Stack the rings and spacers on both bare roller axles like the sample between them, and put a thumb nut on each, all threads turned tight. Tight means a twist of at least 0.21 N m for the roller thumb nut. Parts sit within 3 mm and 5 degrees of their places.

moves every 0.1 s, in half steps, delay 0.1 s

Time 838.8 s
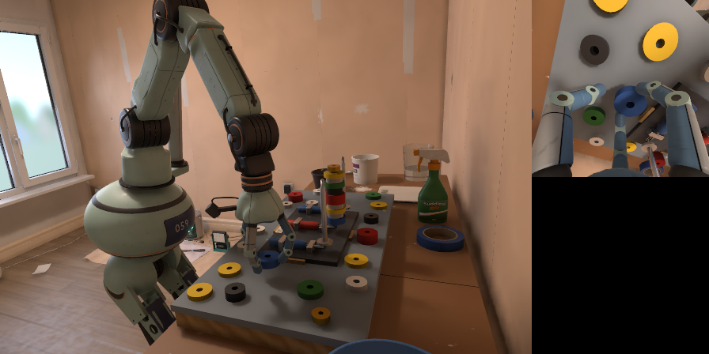C514 R492580408500600500539500592051t500468646i530517647m470517647e455460459

R550410526i497501499
R551412527i497500499m503500499
R551412527m503499499
R551410527
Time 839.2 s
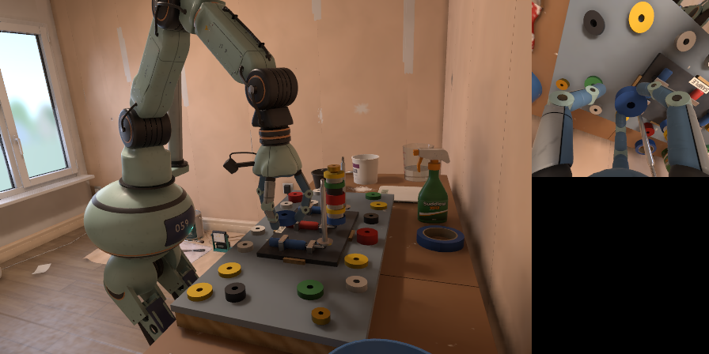C514 R504558415500600499539501592052t500468647i530518647m470518647e453451470

R551412527i496499499m504498499
R553412526
R553412526i496498499
R550416526503500500500
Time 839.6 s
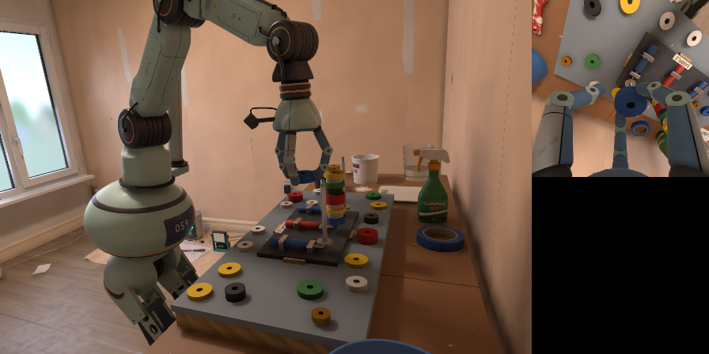C514 R515539421500600499539501592051t500468647i530518647m470517647e453449475

R546424525i495498499m505499499
R534448519
R521476512m505498499
R511492505
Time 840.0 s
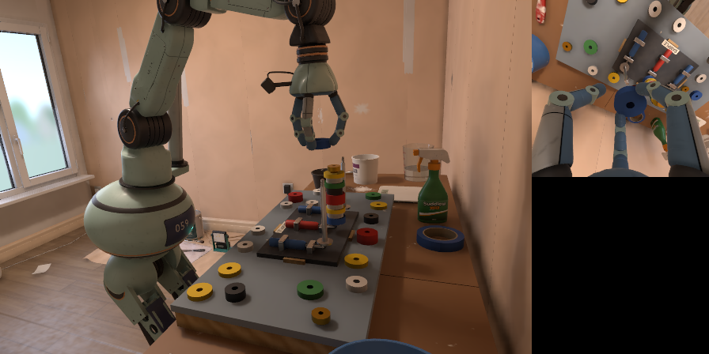C514 R522527425500600500539500592051t500468647i529517647m471517647e455449477

Ri495499499m506498499
Rm506499499
Ri494499498
hold
R499518499
